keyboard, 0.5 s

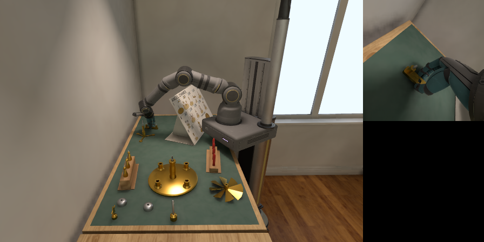R -212 602 1283, 1 100 2, 24 -2 97, 18, tips 12 23 104, 20 53 106, 6 54 105. Base. Camera 1414, -1 40 92, 100 1 0

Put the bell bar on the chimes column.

> r4 x18 thumb 2 16 -4 index -1 -5 -2 middle -1 -9 -3
